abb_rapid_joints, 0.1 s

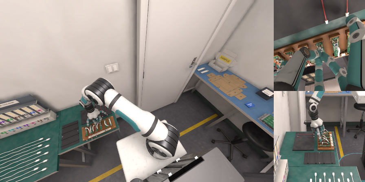R joints -37 61 82 9 52 -168, 477 347 855, -27 -6 -96, -91 -31 28, 0, tips 0 -5 144, 89 -29 145, 6 6 145, -6 6 144, -89 -29 145. Torso joints 790. Base. Camera 13 159 1731, 58 -26 -77, -40 -92 0
MoveAbsJ [-36.5,60.6,82.1,8.5,52.2,-168.4], vmax, fine, tool0;
g_MoveTo 0.0;
Set_thumb [0.0,-5.4,143.7];
Set_index [89.0,-29.0,145.0];
Set_middle [5.5,5.6,144.7];
Set_ring [-6.1,5.8,144.3];
Set_little [-88.9,-28.7,145.3];
Set_torso [790.0];
Set_base [0.0,0.0,0.0];

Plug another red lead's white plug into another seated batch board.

MoveAbsJ [-36.2,58.8,85.5,10.1,47.9,-168.4], vmax, fine, tool0;
Set_thumb [0.0,-1.6,141.4];
Set_index [89.4,-29.2,145.0];
Set_middle [2.1,2.2,141.9];
Set_ring [-2.5,3.5,142.1];
Set_little [-88.9,-28.6,145.4];
